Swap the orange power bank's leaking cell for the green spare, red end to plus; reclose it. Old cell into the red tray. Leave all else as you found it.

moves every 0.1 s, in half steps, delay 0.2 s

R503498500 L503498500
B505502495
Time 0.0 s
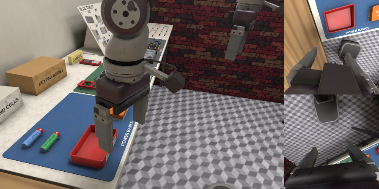C530 R576542395501600500442500419094e610424401 L494564325500600500558500581094e532448327

B517506484
B532511471
B542515462
B544515460
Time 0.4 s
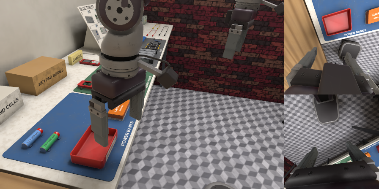C530 R573541399500600500438500422094e605424404 L487563332499600501562500579094e524448334

B537513467
B523508479
hold
hold
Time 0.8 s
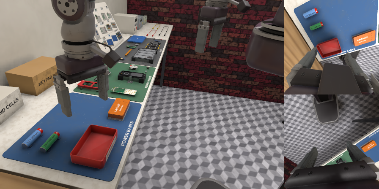C530 R558542412502600499431501428094e594423412 L466565354501600499569500572094e506448350

hold
hold
hold
hold
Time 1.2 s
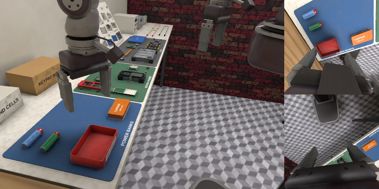C530 R561541410500600500431500428094e594423412 L469563352499600500569500572094e507448350

hold
hold
L507494498
hold
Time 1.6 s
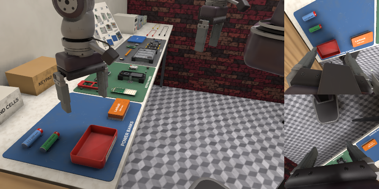C530 R560542411501600500431500428094e594423412 L468564353500600500569500572094e506448350

R499502501497502500474 L502500504500502500474
R480514498487516499500 L509506519500512500500
R462528495474534498500 L520512540500526500500
R444538493463548499500 L531518564500542500500
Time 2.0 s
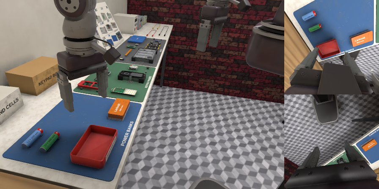C530 R557544410501600494425497434068e592425413 L469565355500600500573500568068e506449351

R433544490456556501500 L541524580500554500500
R429546489455560502500 L544526586500560500500
R427546491455560502500 L544526589500562500500
R426544492453560501500 L545528587503562500500
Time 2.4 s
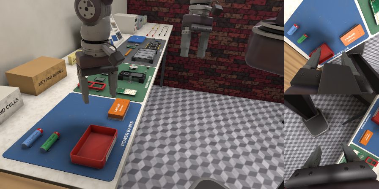C530 R544552408495595468407484467068e581437422 L476570370500600499592500539068e508451362

R423542492453562501500 L545530587503560500500
R422542494453562501500 L541534583501558499500
R423542495455560502500 L536538573500554500500
R423542495455562502500 L525544547501534501500
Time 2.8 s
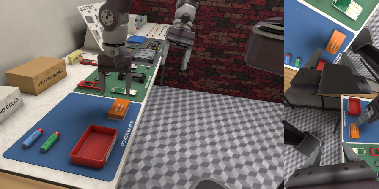C530 R528562407476580445403482516068e572454431 L485577388500600500600500496068e511456376

R422542497455562502500 L514542521503514500500
R432536498458554502500 L506528505
R446530500466544502500 L504512501
R467518500479528502500 L503502500
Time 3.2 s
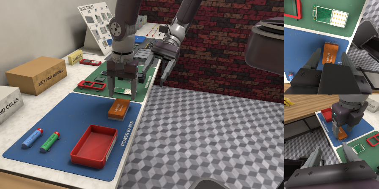C530 R510571406449559437421497561068e568473435 L488585395500600500598500480068e511463381

R489506501492514503500
R500498500
hold
R501498499500500500500
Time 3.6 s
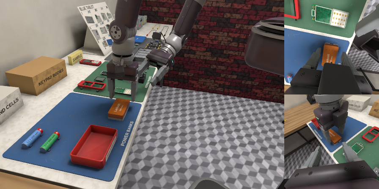C530 R507573406442554439427500569068e567479434 L488586395500600500598500480068e511464381

hold
R503498500
hold
hold
L504496501
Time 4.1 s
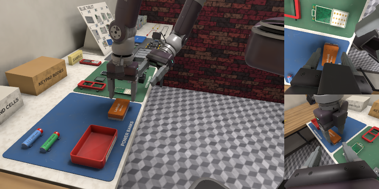C530 R506573406442554439427500569068e567479434 L488586395500600500598500480068e511464381

R506496500
L504496501
hold
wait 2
L500522500499498501500
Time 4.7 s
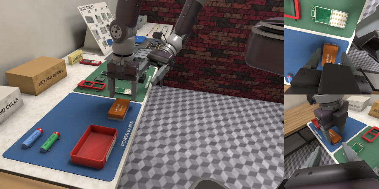C530 R507573406442554439427500569068e567478434 L488585395500600500598500480068e511463381

L497542500
L497534500
L500512500
L503502500
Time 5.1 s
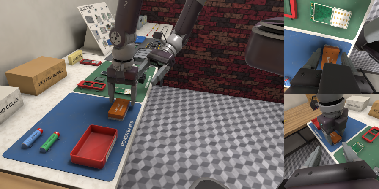C530 R507573406442554439427500569068e567478434 L487592395500600500598500481068e509469382

hold
hold
L501496501500500500460
L501498501500500500460
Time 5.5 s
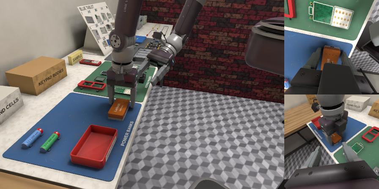C530 R507573406442554439427500569068e567478434 L487592395500600500598500481068e509470382

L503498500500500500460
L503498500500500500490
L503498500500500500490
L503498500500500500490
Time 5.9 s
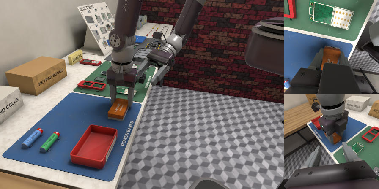C530 R507573406442554439427500569068e567478434 L487592395500600500598500481051e509470382

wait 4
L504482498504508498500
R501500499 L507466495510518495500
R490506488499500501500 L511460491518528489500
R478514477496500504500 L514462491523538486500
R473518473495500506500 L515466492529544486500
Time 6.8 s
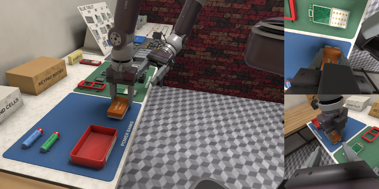C530 R506573406442554439427500569068e567479434 L488588395503600504596499472052e509465378

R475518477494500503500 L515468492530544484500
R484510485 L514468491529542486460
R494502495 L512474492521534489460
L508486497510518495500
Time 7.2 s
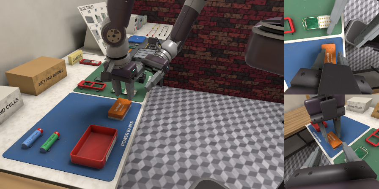C530 R500577401442551437427501568068e565487431 L491581393518596521583497444041e508462368

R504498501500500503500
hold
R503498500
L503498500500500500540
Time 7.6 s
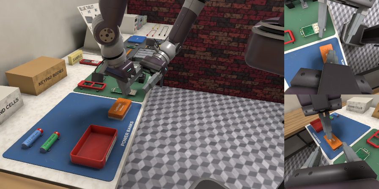C530 R500578401441550437427500568068e565487431 L492578392523594525576499435000e507462367

R510492507501500499500 L501502501494494503540
R522484520503500497500 L497508506488482508540
R528478528504500496500 L495512509482474511537
R528476528506500497500 L496514510478472512500
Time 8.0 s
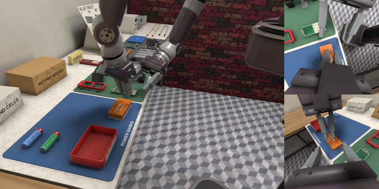C530 R501577401441551437427500568068e566484432 L491579392521595524578498437040e508462369

R521482519 L495516509478472512500
R510492509501500499500 L495516509479470514500
R504496501 L495514506479472514500
R503498500 L497512506479474511500
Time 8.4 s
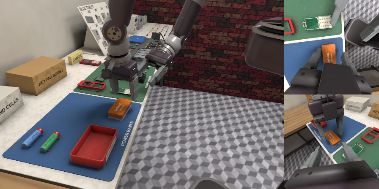C530 R506573406442554439427500569068e567479434 L490583394509599512589497455068e510462376

L499508504485480508500
L500504503492488506500
L501500501
hold
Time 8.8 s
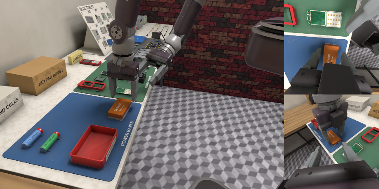C530 R506573407442554439427500569068e567479434 L488586396501600500596500471068e511463382

hold
L503510500500498500500
L503524500
L503528500499498501500
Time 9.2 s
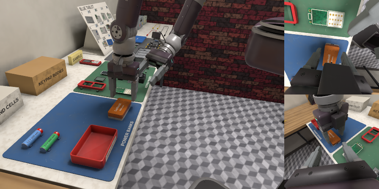C530 R506573406442554439427500569068e567479434 L488586396500600500596500472068e511464382

L503524500
L503516500
hold
L501500499
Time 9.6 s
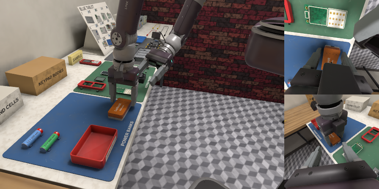C530 R506573407442554439427500569068e567479434 L488592396500600499596500473068e510469383

L501498499501500501460
L503498500500500500460
L503498500500500500460
L501498501500500500490
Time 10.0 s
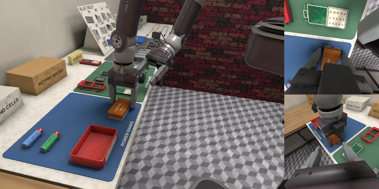C530 R506573406442554439427500569068e567479434 L488592396500600500596500473051e510470383

L501498501500500500490
L501498501500500500490
hold
hold
L503498500
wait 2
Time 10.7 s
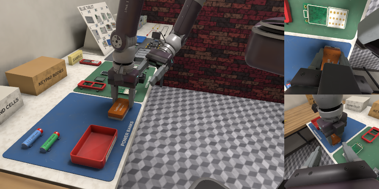C530 R506573407442554439427500569068e567479434 L488592396500600500596500473051e510470383

L504482498504506498500
R501498499 L506466497510514495500
R492506488499500501500 L510462492517524491500
R482516475496500504500 L512464490523532486500
R477518471496500504500 L512464490528538485500
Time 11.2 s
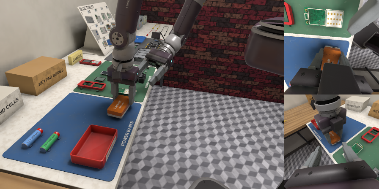C530 R505574406442554439427500568068e567480434 L489587395504600507593499464051e509465379

R479516473496500504500 L511464491529540483500
R488508484 L511468491528538485500
R497502494 L511472491522532488500
R501500499 L508480494514520494500
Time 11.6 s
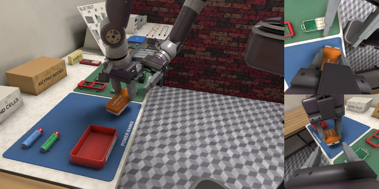C530 R500577400441551437427500568068e565486431 L491581393519595523580499439051e508463369

L506490497506508497500
hold
L503496500500502500500
L503496500
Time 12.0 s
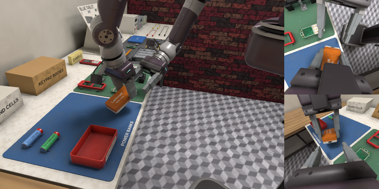C530 R500578400441551437427500568068e565487430 L492578392525593527574500432051e507463366

hold
R501500499
R491510481
R478520464
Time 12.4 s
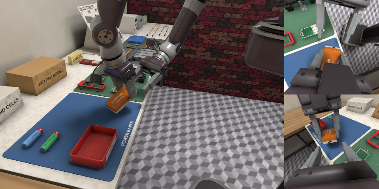C530 R499578400441551437427500568068e565487430 L492578392525593527573500432051e507463366

R474526460
R473524464499500501500
R485516478
R495506493
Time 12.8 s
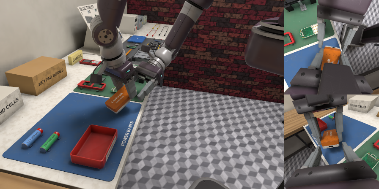C530 R494583392441550436427500568068e563495425 L492578392525593527573500432051e507463366

hold
R501496501500500500500
R501496499500500500460
R501498499500500500460
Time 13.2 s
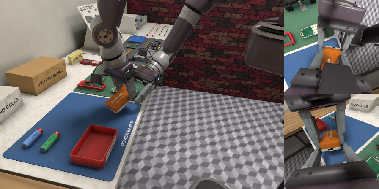C530 R493584391441550436427500568068e563496424 L492578392525593527573500432051e507463366

R503498500500500500460
R503498500500500500490
R503498500500500500490
R503498500500500500490
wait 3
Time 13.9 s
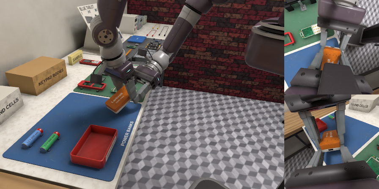C530 R493584391441550436427501568051e563496424 L492578392525593527573500432051e507463366

hold
L500488497
L498480496
L497472492
L497472492
L497480494
L500490497
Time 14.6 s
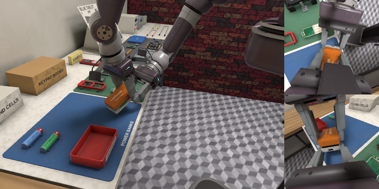C530 R493584391441550437427501568051e563496424 L491574391525593527573500432051e508459365

hold
hold
hold
L481498509490484505500
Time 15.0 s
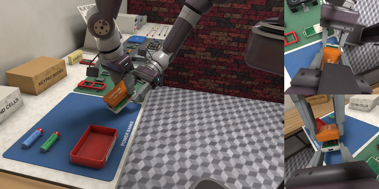C530 R493584391441550437427501568051e563496424 L490573390525593527573500432051e508458364

L457500518481470509500
L442502525474460514500
L435504527471454517500
L432502527470452518500
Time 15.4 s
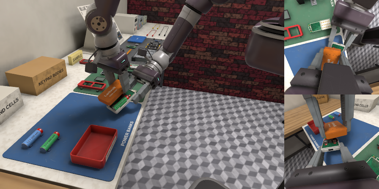C530 R493584391441550437427501568051e563496424 L482573393516597520585497447051e508459369

L435504524470454518500
L450522519477464514500
L467544513485476511500
L485564505492488506500
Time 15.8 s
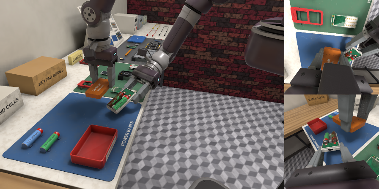C530 R493584391441550437427501568051e563496424 L468577399501600501598500479051e507464378

L499572501
L504566498
L504552498
L504530498
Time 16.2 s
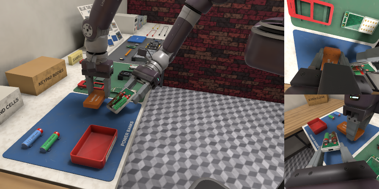C530 R493584391441550437427501568051e563496424 L466590399499600498598501482051e505478380

L503512500500500500511
hold
hold
hold
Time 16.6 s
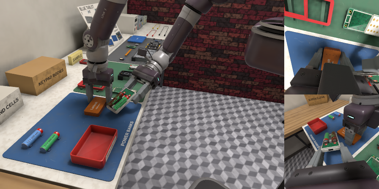C530 R493584391441550437427501568051e563496424 L466595399499600498598500482062e505482380

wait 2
L504474501507512498500
L503450503517524494500
L504438504529544486500
L509438502539560478506
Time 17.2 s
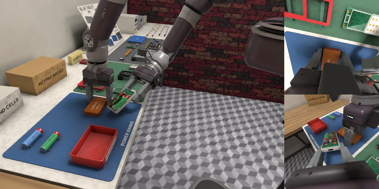C530 R493584391441550436427501568051e563496424 L466591400500600502597500476062e504477378

L517444494541564478500
L529452483537556480500
L556470456523534486500
L578488435
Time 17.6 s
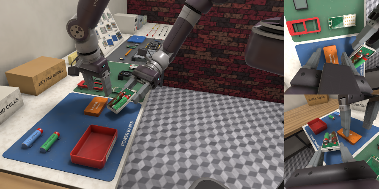C530 R493584391441550437427501568051e563496424 L468580399519595523579499439068e501473369

L578496435
L560498449500500500500
L534500471
L516500488
